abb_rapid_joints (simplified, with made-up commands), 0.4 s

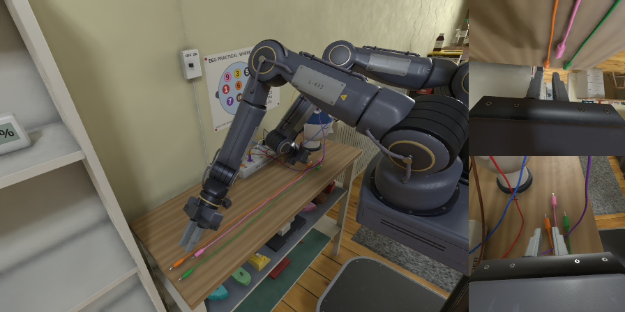R joints -27 87 9 70 -60 87 -16, 448 -39 51, 0 -74 -67, -100 0 0, 18. L joints -1 70 -45 91 -71 26 -34, 449 532 50, -1 74 -67, -100 -2 0, 18. Torso joints 554. Base. Camera -1 703 577, 66 -56 -50, -68 -73 -9
T_ROB_R: MoveAbsJ [-27.3,87.0,8.9,70.1,-60.3,86.8,-16.1], v10, fine, tool0;
T_ROB_R: g_MoveTo 18.3;
T_ROB_L: MoveAbsJ [-1.4,70.3,-44.9,91.5,-71.5,25.7,-33.5], v10, fine, tool0;
T_ROB_L: g_MoveTo 18.3;
Set_torso [554.4];
Set_base [0.0,0.0,0.0];

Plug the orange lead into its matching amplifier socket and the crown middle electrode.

T_ROB_R: MoveAbsJ [-27.0,87.1,8.7,70.4,-60.6,86.2,-16.1], v10, fine, tool0;
T_ROB_L: MoveAbsJ [-1.3,70.9,-45.0,91.3,-71.6,25.4,-33.0], v10, fine, tool0;
